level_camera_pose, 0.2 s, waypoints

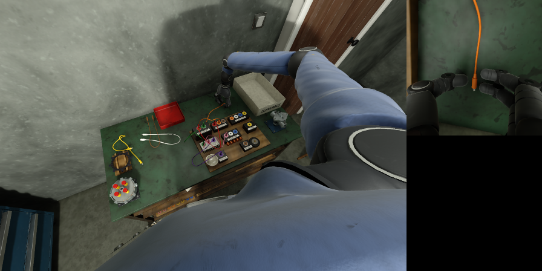R 146 906 843, 0 100 0, -60 0 80, 22, tips 0 -23 159, 15 21 160, -15 21 160. Base. Head -24 58. Camera 1744, 0 85 52, 100 0 0
R537726461500600500440500580022t500500500i500500500m500500500 B500500500 E500500

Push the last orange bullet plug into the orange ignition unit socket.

R536730461500600501440499580022
